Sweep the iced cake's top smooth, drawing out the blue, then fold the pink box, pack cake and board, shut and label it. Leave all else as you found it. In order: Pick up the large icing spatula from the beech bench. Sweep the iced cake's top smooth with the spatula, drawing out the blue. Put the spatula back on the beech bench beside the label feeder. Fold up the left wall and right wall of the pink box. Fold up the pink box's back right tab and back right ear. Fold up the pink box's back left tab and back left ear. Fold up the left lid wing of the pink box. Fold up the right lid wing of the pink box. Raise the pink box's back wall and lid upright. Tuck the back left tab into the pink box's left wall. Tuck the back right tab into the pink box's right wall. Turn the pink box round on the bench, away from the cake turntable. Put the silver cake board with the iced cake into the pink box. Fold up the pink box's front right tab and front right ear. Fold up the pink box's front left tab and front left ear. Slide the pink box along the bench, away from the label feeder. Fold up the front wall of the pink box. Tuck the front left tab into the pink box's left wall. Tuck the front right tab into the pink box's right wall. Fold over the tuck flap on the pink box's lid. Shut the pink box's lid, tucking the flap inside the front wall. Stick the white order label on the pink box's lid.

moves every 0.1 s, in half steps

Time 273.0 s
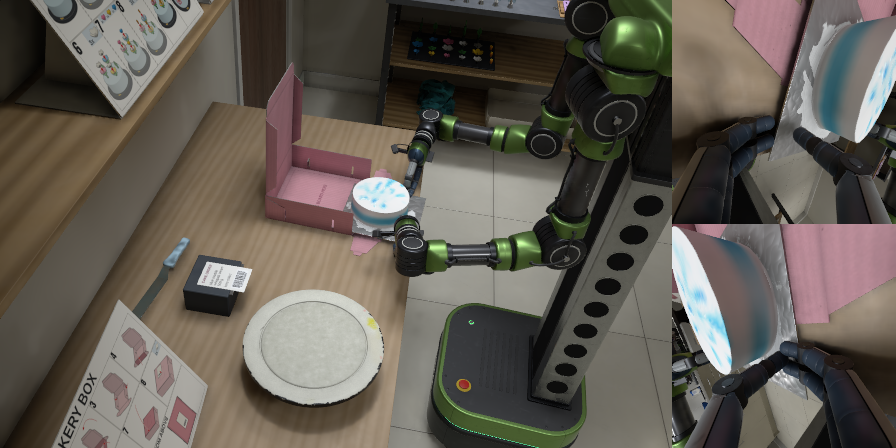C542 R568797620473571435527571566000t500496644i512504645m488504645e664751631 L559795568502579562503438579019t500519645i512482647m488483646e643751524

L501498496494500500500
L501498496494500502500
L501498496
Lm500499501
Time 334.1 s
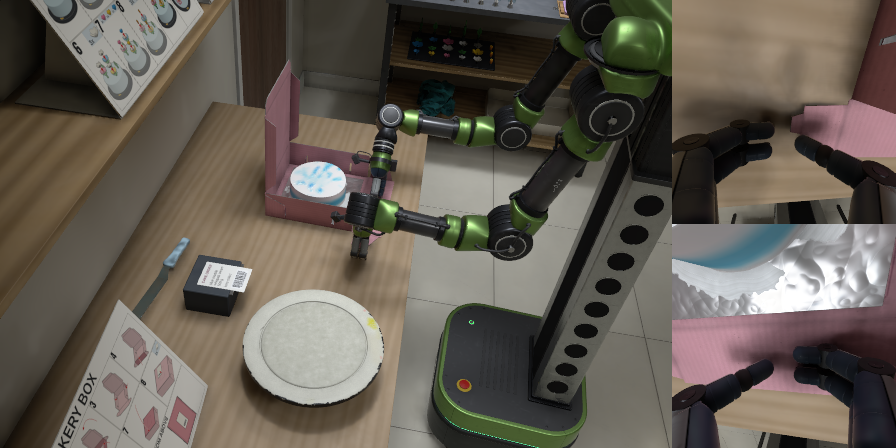C542 R545801615495598481522520595018t500481629i512517630m488516630e638747633 L533797559502599510522489597020t500519629i512482630m488482630e613748526

hold
Ri500504504
Rm500506504 L501502502504500499500
L501506504515500496500
Ri500504504m500506504 L502510506525500493500
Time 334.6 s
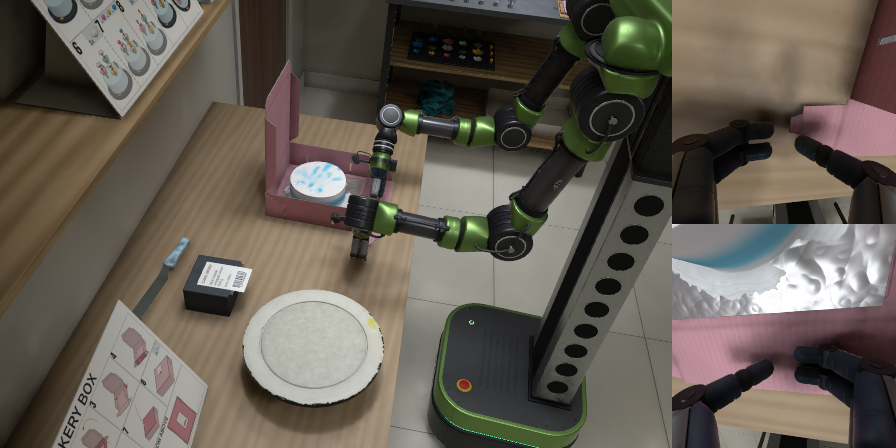C542 R545801615495598481522520595019t500481629i512518630m488517630e638747633 L533797560503599515522485596020t500519629i512482630m488482630e613748526

L502512508531498494500
L503514510530498494500
Rm500507504 L503514512522500496500
L503512512
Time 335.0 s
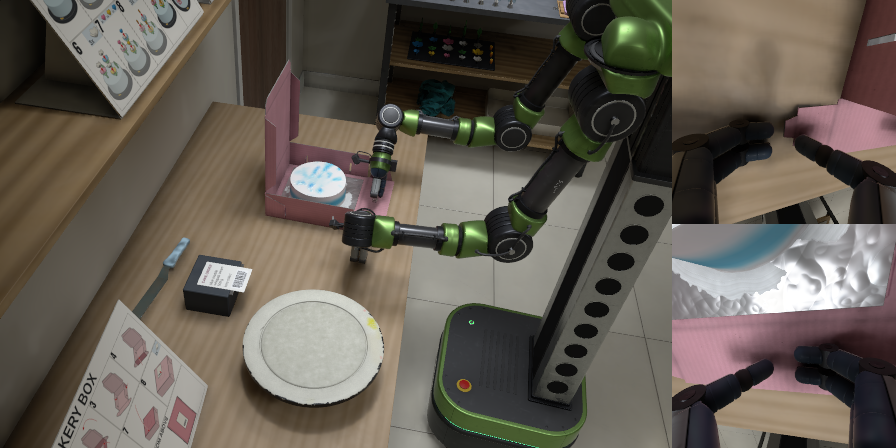C542 R545801615495598481522520595019t500481629i512518630m488517630e638747633 L533800562506595530521470593020t500519629i512482630m488482630e612748525

L504508514502500499500
L504504514496500501500
L504502514490500503500
Rm500507505 L503502512485500504500
